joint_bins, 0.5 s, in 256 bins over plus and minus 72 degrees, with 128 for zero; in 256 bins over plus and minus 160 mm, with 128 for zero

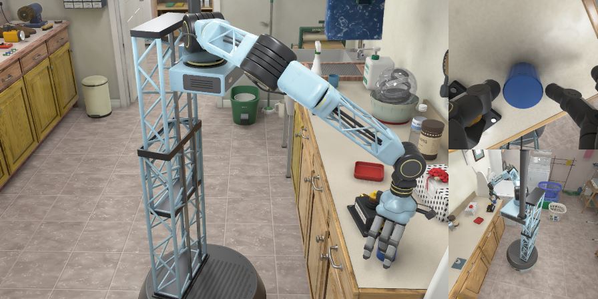R joints 52 83 50 76 110 -55 -55, 769 -317 63, -1 1 -100, -36 -93 0, 60, tips 0 -43 176, 30 96 176, 0 40 178, -30 95 176. Torso joints 839. Base. Camera 677 -1508 962, -30 83 -47, 94 33 -2

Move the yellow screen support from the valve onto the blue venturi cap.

133 109 128 155 115 144 150 103 128 128 128 128 144 117 128 128 128 128 144 117 128 128 128 128
